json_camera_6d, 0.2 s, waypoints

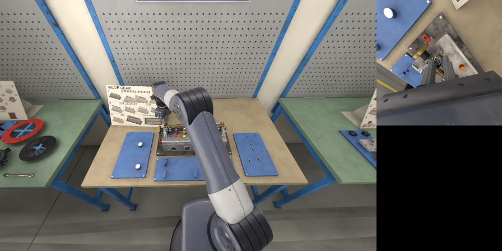R -139 -27 827, -1 68 73, 40 -67 62, 18. Base. Head 0 48. Camera 778, 0 -67 -74
{"arm": {"position": [-0.139, -0.027, 0.827], "rotation": [-0.915, -0.301, 0.268, 0.403, -0.669, 0.625], "gripper": 0.018}, "base": [0.000, 0.000, 0.000], "head": [0.001, 0.838]}

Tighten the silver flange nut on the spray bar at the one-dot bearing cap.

{"arm": {"position": [-0.140, -0.027, 0.826], "rotation": [-0.992, -0.095, 0.085, 0.127, -0.726, 0.676], "gripper": 0.027}, "base": [0.000, 0.000, 0.000], "head": [0.000, 0.837]}
